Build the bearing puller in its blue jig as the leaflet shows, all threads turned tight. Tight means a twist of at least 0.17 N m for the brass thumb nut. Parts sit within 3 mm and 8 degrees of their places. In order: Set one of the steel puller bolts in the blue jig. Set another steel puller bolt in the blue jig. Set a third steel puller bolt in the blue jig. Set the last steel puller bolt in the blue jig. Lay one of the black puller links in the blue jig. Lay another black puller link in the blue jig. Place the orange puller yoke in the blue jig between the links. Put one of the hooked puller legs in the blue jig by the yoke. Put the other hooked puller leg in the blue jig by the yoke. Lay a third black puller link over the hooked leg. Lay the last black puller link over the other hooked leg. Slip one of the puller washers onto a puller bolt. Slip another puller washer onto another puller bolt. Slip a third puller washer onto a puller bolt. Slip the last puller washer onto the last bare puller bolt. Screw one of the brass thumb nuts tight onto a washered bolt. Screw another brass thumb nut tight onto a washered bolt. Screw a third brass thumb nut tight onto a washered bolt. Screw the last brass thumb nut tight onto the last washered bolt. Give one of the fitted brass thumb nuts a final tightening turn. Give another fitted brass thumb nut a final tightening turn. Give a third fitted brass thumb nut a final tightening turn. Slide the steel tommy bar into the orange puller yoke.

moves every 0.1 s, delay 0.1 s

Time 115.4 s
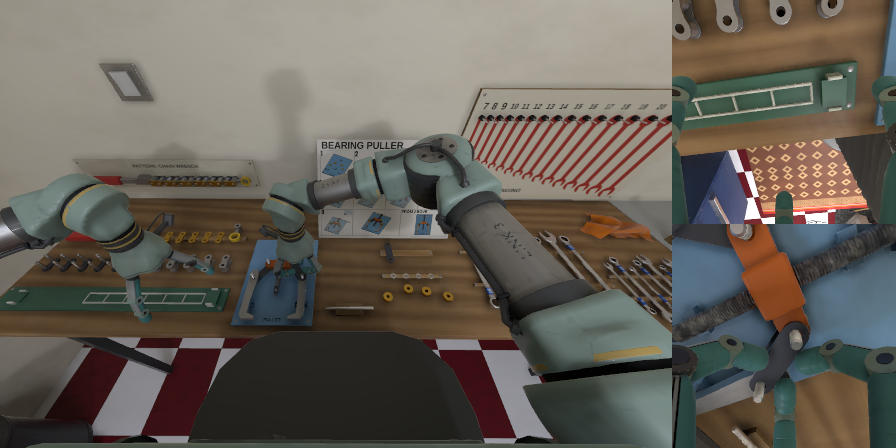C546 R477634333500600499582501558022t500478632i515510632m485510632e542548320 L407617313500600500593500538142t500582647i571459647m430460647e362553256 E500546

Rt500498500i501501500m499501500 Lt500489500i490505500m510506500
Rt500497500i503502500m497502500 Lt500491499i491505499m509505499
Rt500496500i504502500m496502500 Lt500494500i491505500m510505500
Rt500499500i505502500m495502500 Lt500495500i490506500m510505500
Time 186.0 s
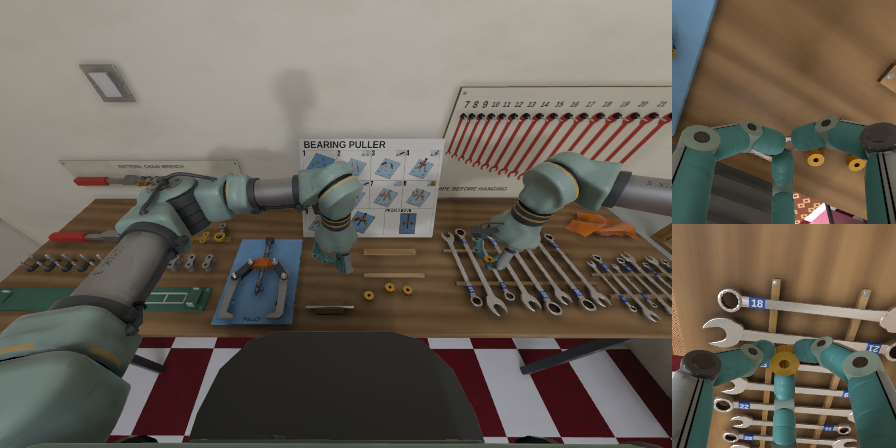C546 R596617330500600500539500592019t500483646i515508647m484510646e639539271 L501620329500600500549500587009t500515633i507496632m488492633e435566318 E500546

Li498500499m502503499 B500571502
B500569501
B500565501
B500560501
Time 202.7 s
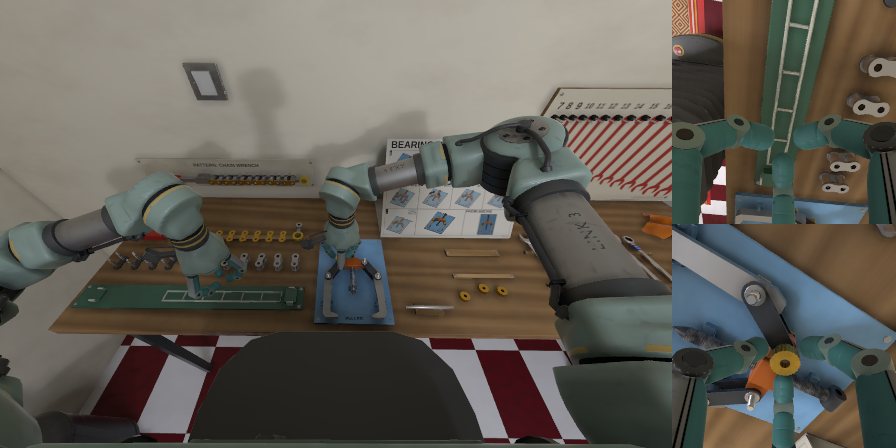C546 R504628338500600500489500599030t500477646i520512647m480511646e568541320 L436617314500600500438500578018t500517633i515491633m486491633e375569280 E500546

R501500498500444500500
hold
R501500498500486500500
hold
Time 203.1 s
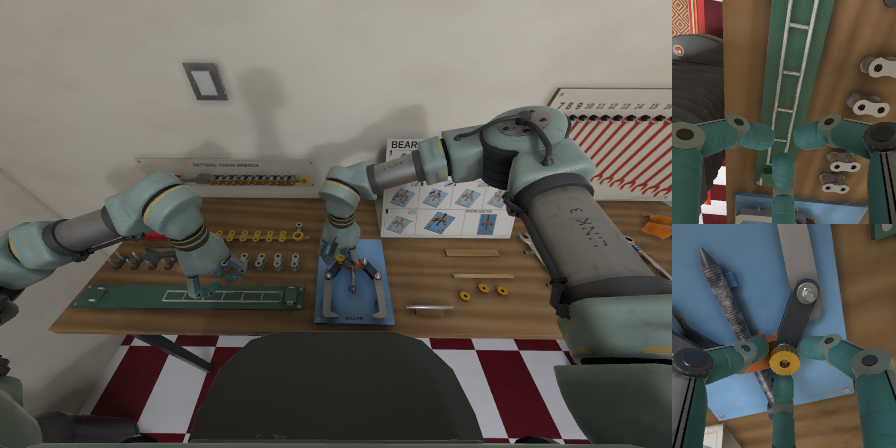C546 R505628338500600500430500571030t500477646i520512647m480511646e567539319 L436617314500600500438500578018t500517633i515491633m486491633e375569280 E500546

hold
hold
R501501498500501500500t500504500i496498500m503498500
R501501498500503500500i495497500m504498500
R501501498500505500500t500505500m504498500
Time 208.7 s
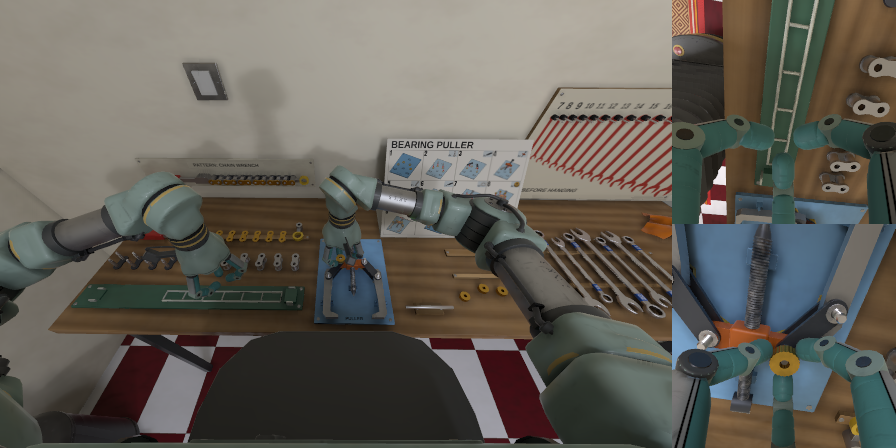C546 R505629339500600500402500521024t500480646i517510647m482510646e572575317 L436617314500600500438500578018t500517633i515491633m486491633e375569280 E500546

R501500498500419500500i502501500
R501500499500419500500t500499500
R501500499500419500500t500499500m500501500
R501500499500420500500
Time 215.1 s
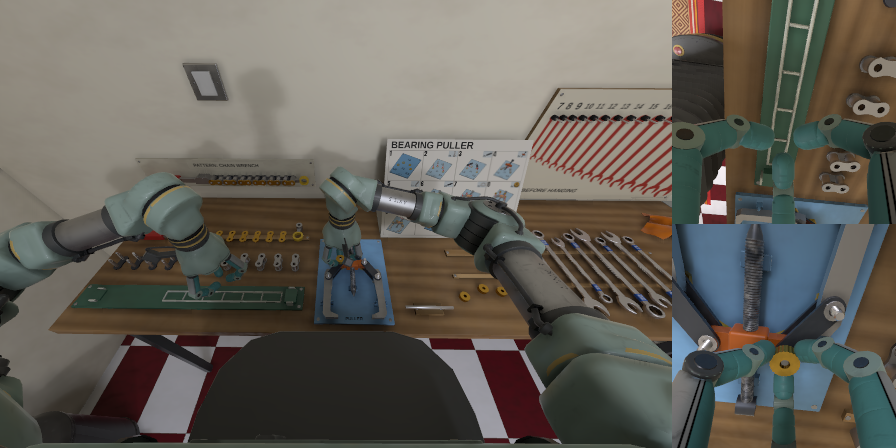C546 R505629338500600500410500543019t500483647i515509647m484509646e572578316 L436617314500600500438500578018t500517633i515491633m486491633e375569280 E500546

Rt500508497i491495496
Rm508494496
hold
Rt500506497i493496497m506496497
Rt500502499i497499499m502498499
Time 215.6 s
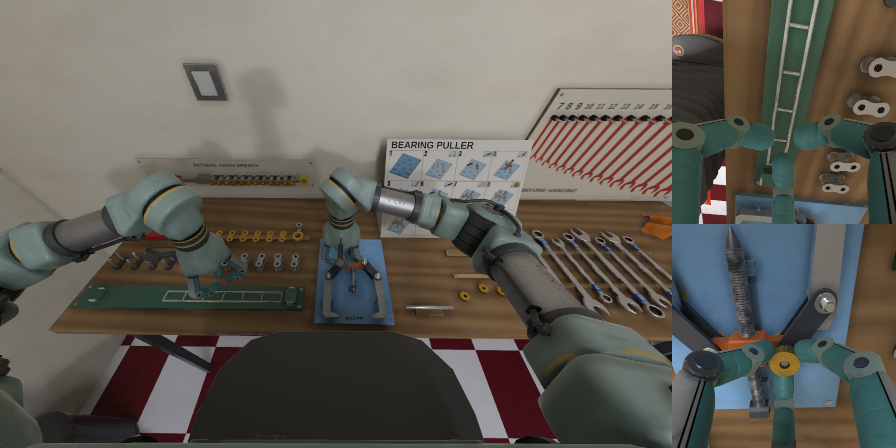C546 R505629338501600500415500553020t500483647i516509647m484509647e572578316 L436617314500600500438500578018t500517633i515491633m486491633e375569280 E500546

R501500499500494500500t500499500i501500500m499500500
R501500499500474500500t500498500i502501500m498501500
R501500499500451500500t500497500i503502500m497501500
R501500498500433500500t500496500i503502500m496502500
R501500498500425500500m497501500
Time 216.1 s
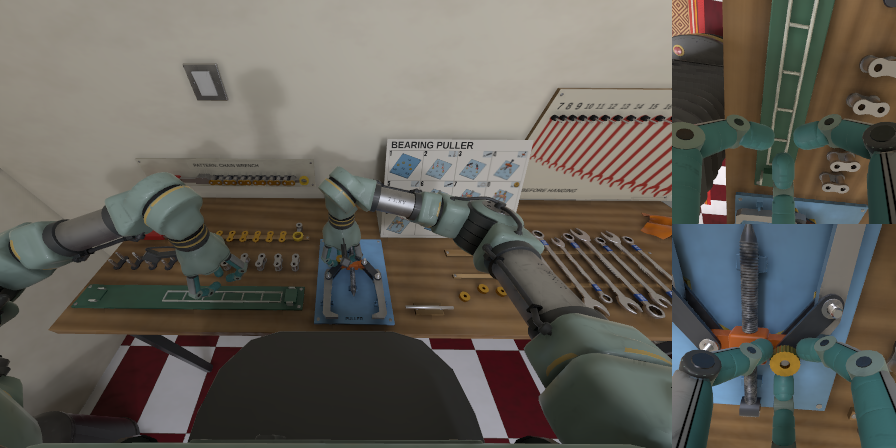C546 R505629339501600500406501535024t500481647i518511647m482510647e572576317 L436617314500600500438500578018t500517633i515491633m486491633e375569280 E500546

R501500498500422500500t500497500
R501500498500421500500m500501500
R501500498499420500500
R501500499499420500500
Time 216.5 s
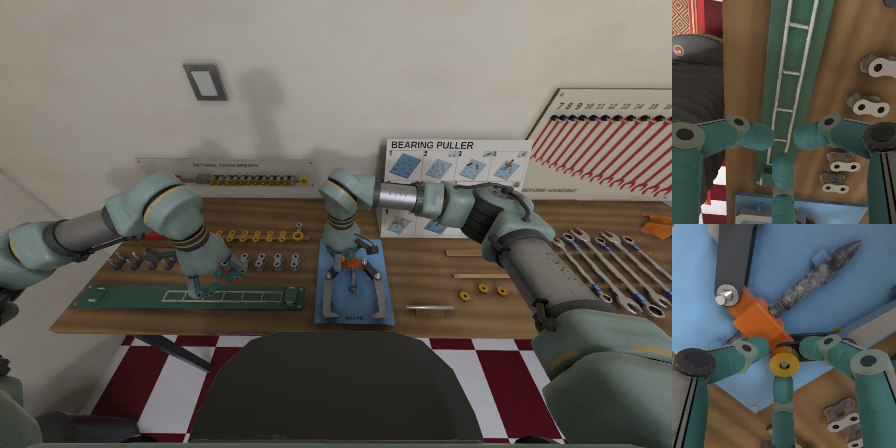C546 R505629338501600501411501455030t500477647i520512647m479511647e573569318 L436617314500600500438500578018t500517633i515491633m486491633e375569280 E500546

R501500499499420500500
R500500499500420500500
R501500498500420500500
R501500498500419500500
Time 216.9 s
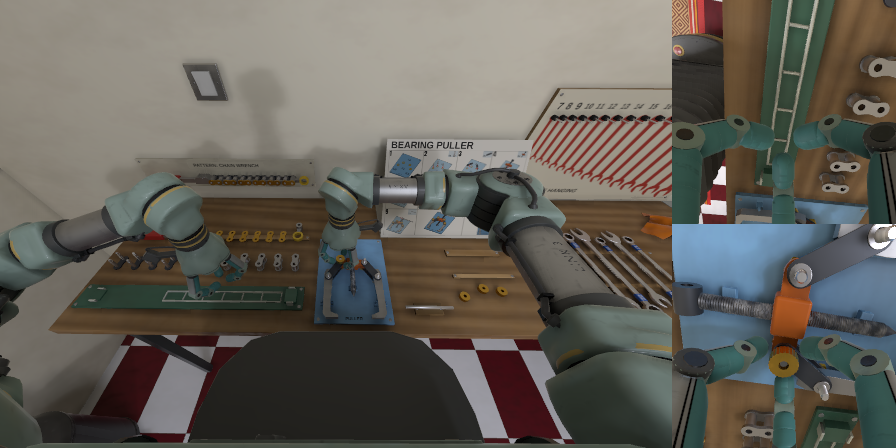C546 R505629339501600500476500403031t500477647i520512647m480512647e573561319 L436617314500600500438500578018t500517633i515491633m486491633e375569280 E500546

R501500498500419500500e493487502
R501500498500420500500
R501500498500420500500
R501500498500420500500
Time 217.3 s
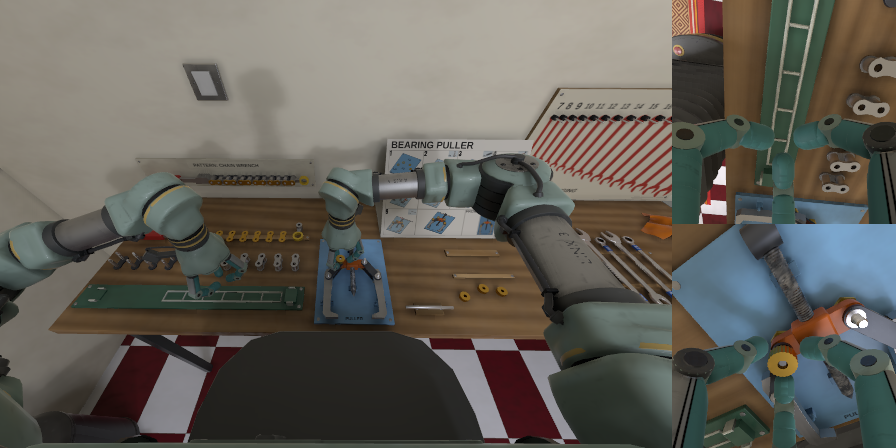C546 R505629339500600500559500419031t500477647i520512647m480512647e572555320 L436617314500600500438500578018t500517633i515491633m486491633e375569280 E500546

R501500498499420500500
R501500498499420500500
R501500499500420500500
R501500499500420500500
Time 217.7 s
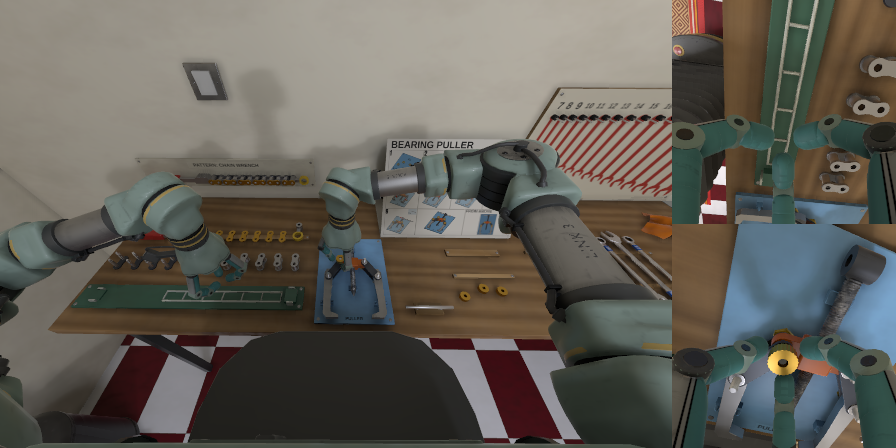C546 R505629338500600500600500492031t500477647i520512647m480512647e571549320 L436617314500600500438500578018t500517633i515491633m486491633e375569280 E500546

R501500498500419500500
R501500498500419500500
R501500498500420500500
R501500498500420500500
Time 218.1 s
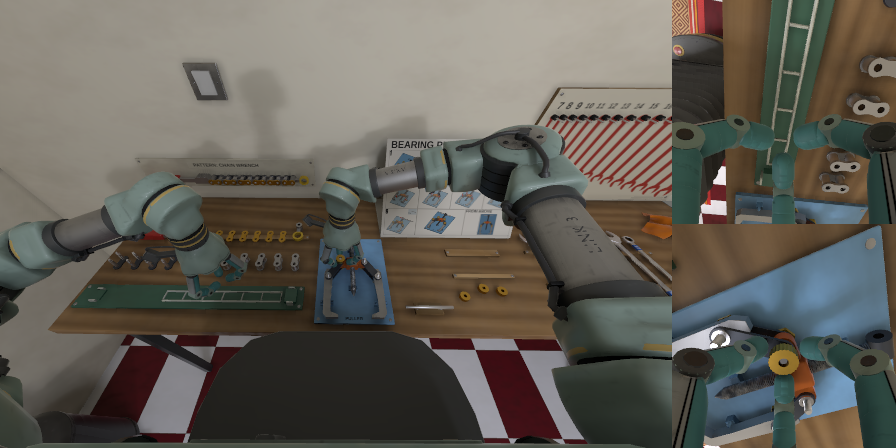C546 R505629339500600500571500571031t500477647i520512647m480512647e569544320 L436617314500600500438500578018t500517633i515491633m486491633e375569280 E500546

R501501498500420500500
R501500498500420500500
R501500498500420500500
R501500498500423499500
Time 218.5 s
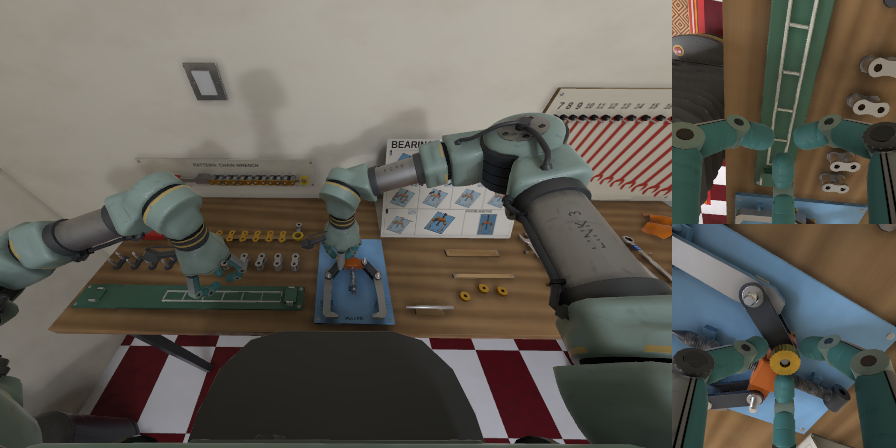C546 R505629339500600500492500600031t500477647i520512647m480512647e568541320 L436617314500600500438500578018t500517633i515491633m486491633e375569280 E500546

R501500498500443500500
hold
R501500499500486500500
hold
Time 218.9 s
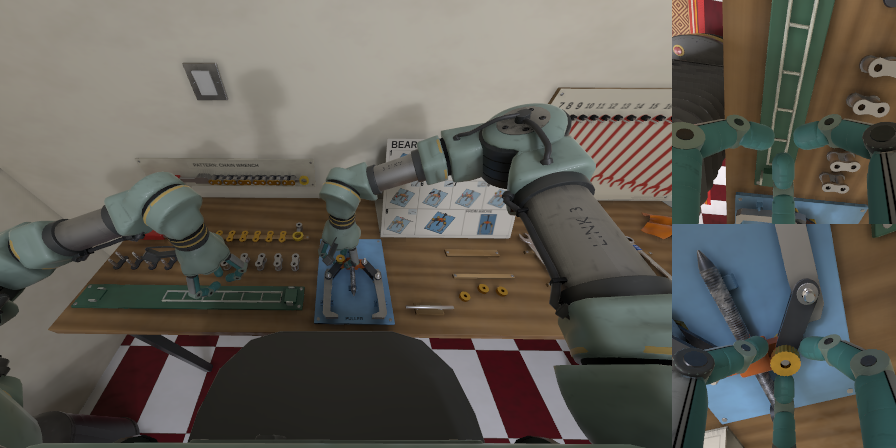C546 R505629338500600500432500573031t500477647i520512647m480512647e567538319 L436617314500600500438500578018t500517633i515491633m486491633e375569280 E500546

hold
hold
R501501498500501500500t500505500i496497500m504497500
R501501498500503500500t500506500i495497500
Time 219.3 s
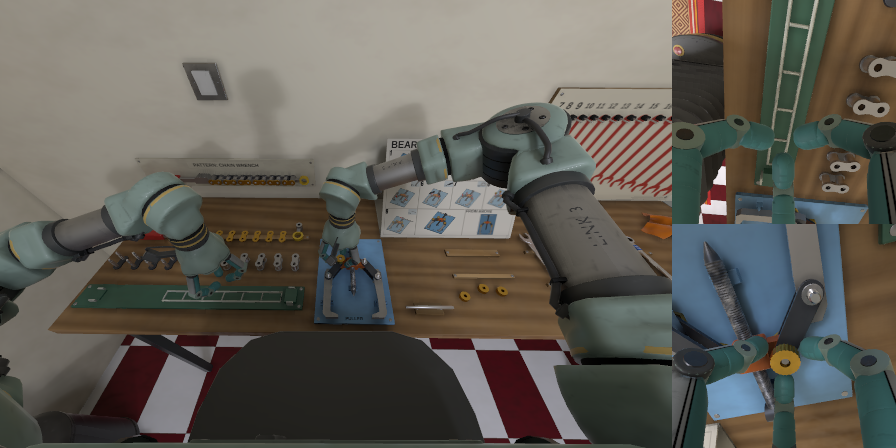C546 R505629339500600500429500570031t500477647i520512647m480512647e566538319 L436617314500600500438500578018t500517633i515491633m486491633e375569280 E500546

R501501498500505500500t500506500i495497500m505497500
R501500498500510500500t500506500m505497500
R501500498500528500500t500502499i497498498m502499499
R501501498500549500500t500506497i492495496m506496497e502516502
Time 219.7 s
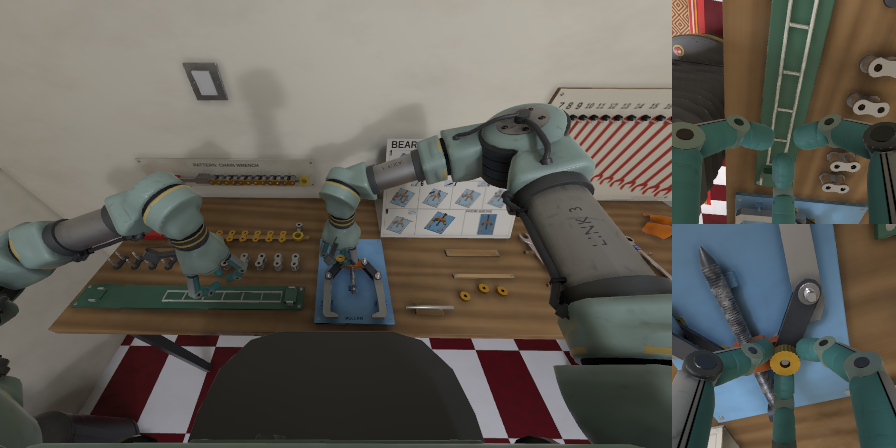C546 R505629339500600500434500575022t500482648i517510648m484510648e566538319 L436617314500600500438500578018t500517633i515491633m486491633e375569280 E500546

R501501498501565500500t500509495i487492493m510494494
R501501498501573500500t500508496i489495495m509494495
R501500498501576500500m508494496
R501500498500578500500i489496495m507494496
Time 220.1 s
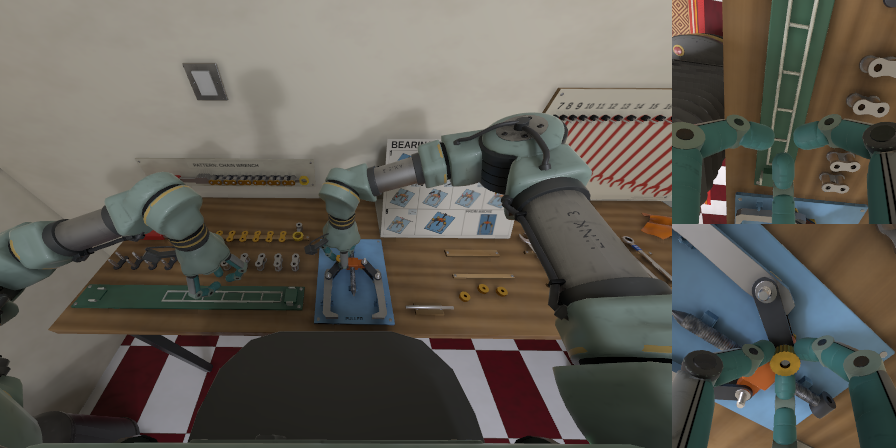C546 R505629339500600500494500600020t500483647i517508647m485510646e567541320 L436617314500600500438500578018t500517633i515491633m486491633e375569280 E500546

R501500498500578501500i488495494m508493495
R501500498500579501500t500509496i486495494m510492495
R501500498501578500500t500510496i485494493m511492494
R501500498500578500500
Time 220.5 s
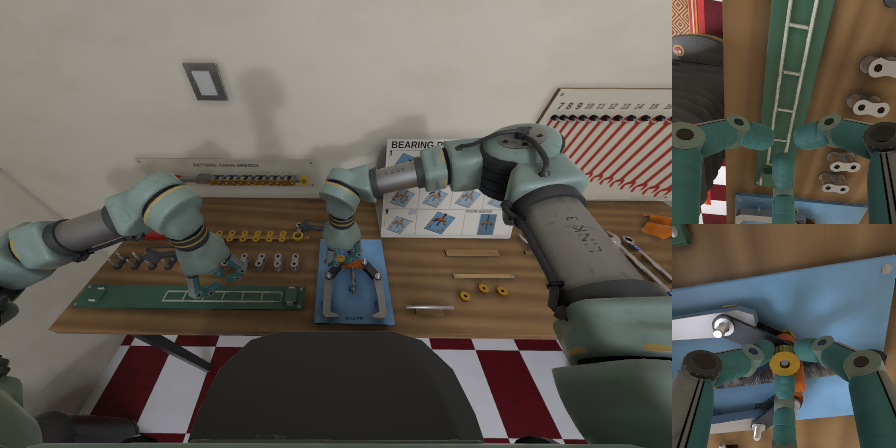C546 R505629338500600500570500571019t500483647i516509647m485509646e569544320 L436617314500600500438500578018t500517633i515491633m486491633e375569280 E500546

R501500498500578500500
R502500498500579500500
R502500498501578500500
R502500498501578500500
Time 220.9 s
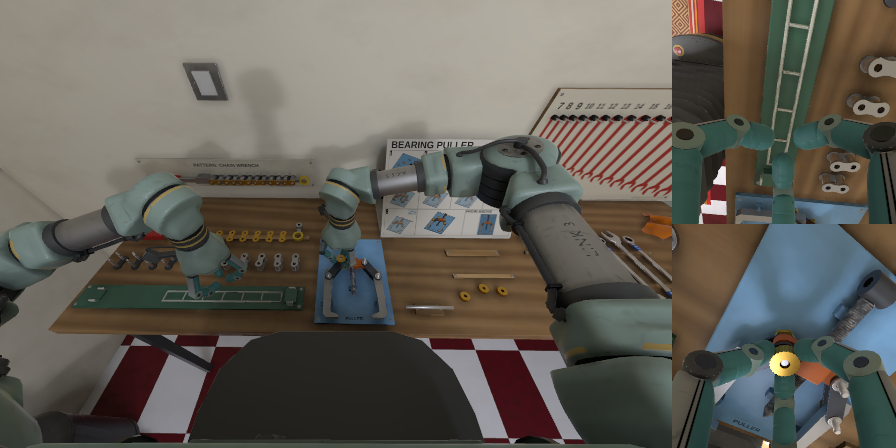C546 R505629338500600500600500495019t500483647i516509647m485509646e570549320 L437617314500600500438500578018t500517633i515491633m486491633e375569280 E500546

R501500498500578500500e500524500
R501500498500578500500
R501500498500578500500
R501500498500578500500t500510495i486495493m511492493
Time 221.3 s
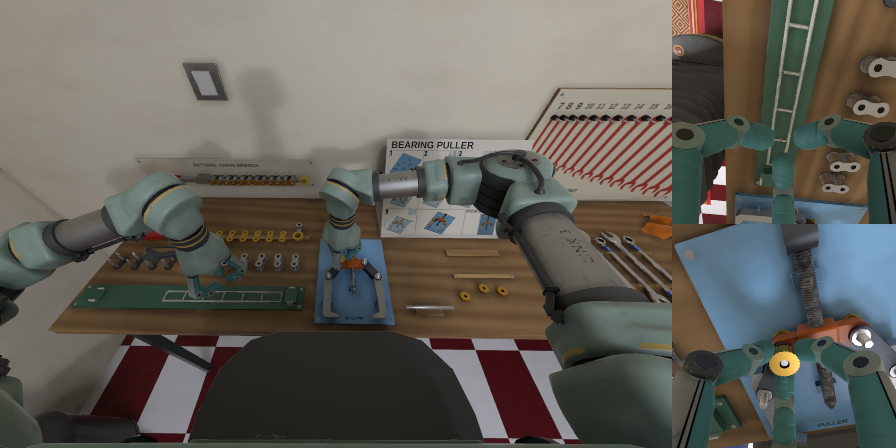C546 R505629339500600500564500423019t500483647i516509647m485509646e572554320 L436617314500600500438500578018t500517633i515491633m486491633e375569280 E500546

R501500498500578500500
R501500498500578500500
R501500498500578500500
R501500498500579500500
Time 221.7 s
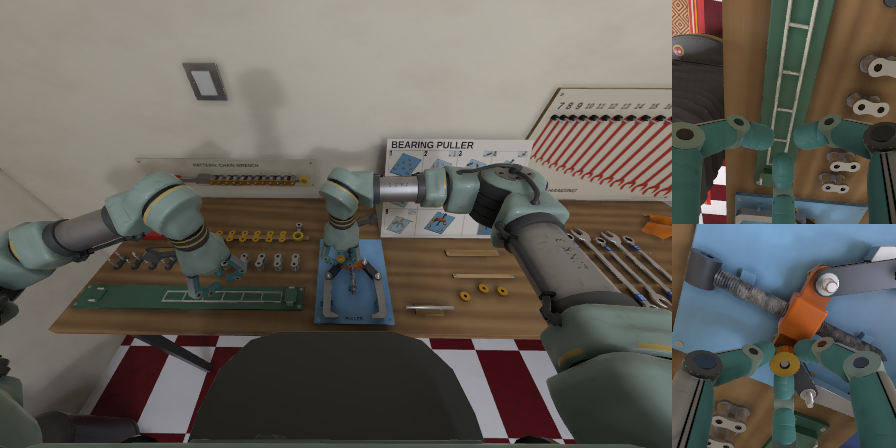C546 R505629338500600500485500401019t500483646i515509647m484509646e573560319 L436617314500600500438500578018t500517633i515491633m486491633e375569280 E500546

R501500498500579500500
R501500498500578500500e495527497
R501500498500578500500
R501500498501578500500
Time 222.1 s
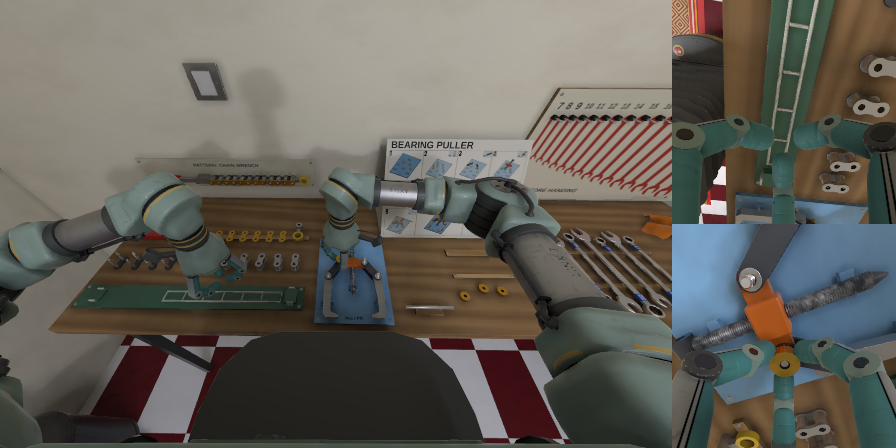C546 R505629339500600500416500445019t500483646i515509647m484509646e573566319 L436617314500600500438500578018t500517633i515491633m486491633e375569280 E500546

R501500498501578500500
R501500498500574500500
R501500498500555500500t500508497i488495495m510493495
R501500499500532500500t500506497i490496496m508494496
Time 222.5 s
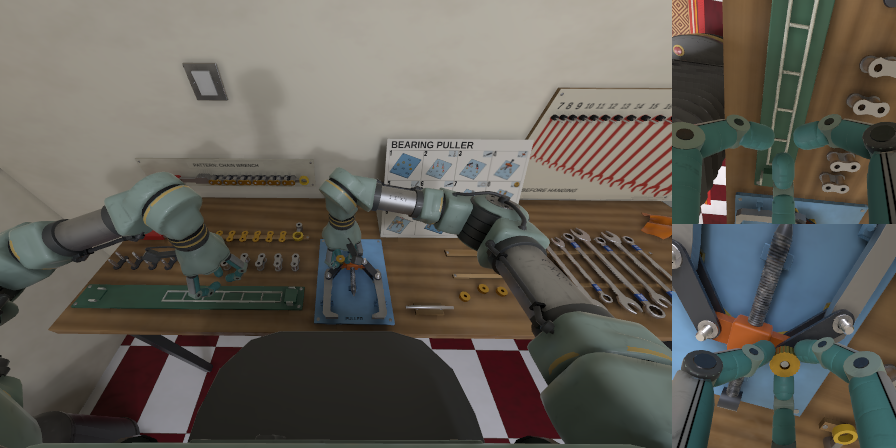C546 R505629338500600500403500524019t500483646i515509646m484509646e573574317 L436617314500600500438500578018t500517633i515491633m486491633e375569280 E500546

hold
hold
Rt500507497
hold
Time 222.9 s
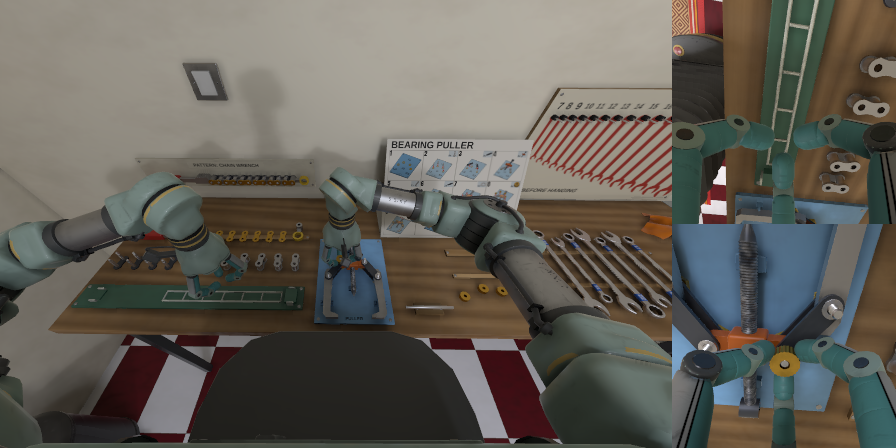C546 R505629339500600500409500542020t500483646i516510647m484509646e572576317 L436617314500600500438500578018t500517633i515491633m486491633e375569280 E500546

Rt500505498i492497497m506495497
R501500498500499500500t500502499i497499499m502498499
R501500498500494500500t500499500i501500500m499500500
R501500498500475500500t500498500i502501500m498501500
R501500498500452500500t500497500i503502500m497502500
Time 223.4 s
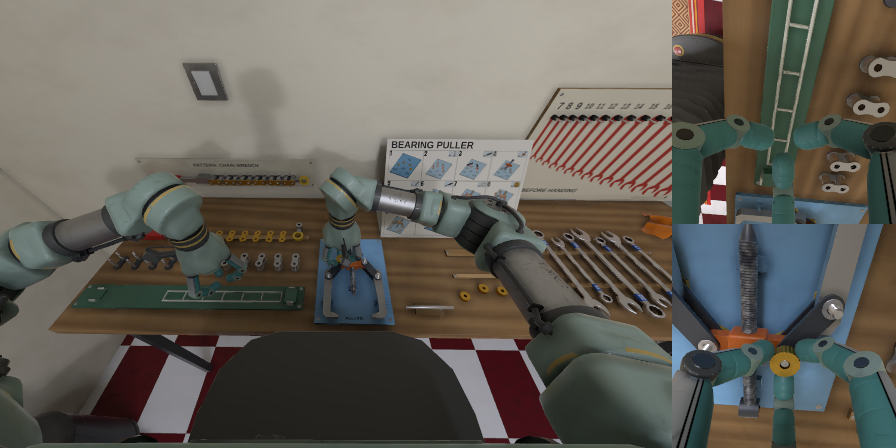C546 R505629339500600500409500541021t500482647i516510647m483509646e572576317 L436617314500600500438500578018t500517633i515491633m486491633e375569280 E500546

R501500498500435500500t500496500i503502500m497502500
R501500499500426500500
R501500499500423500500m499500500
R501500499500422500500t500499500
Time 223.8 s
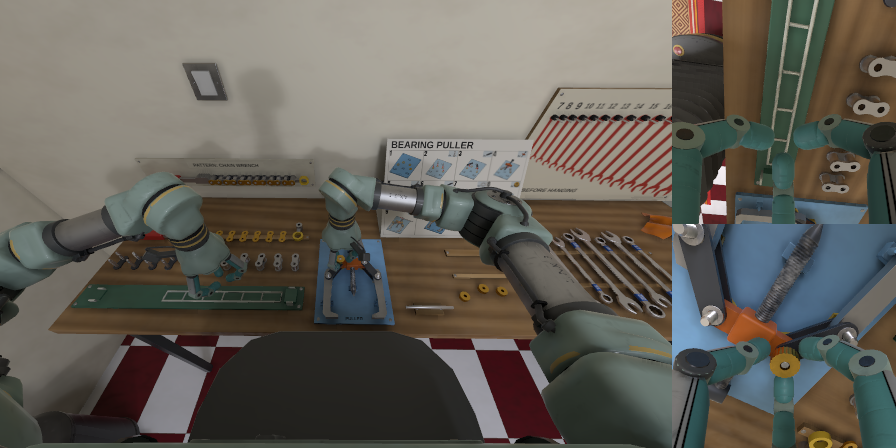C546 R505629338500600500401500484029t500478647i519512647m480511646e573571318 L436617314500600500438500578018t500517633i515491633m486491633e375569280 E500546

R501500498500422500500t500499500m500501500
R501500498500422500500m500501500
R501500498500422500500i500500499
R500500498500422500500e495486502
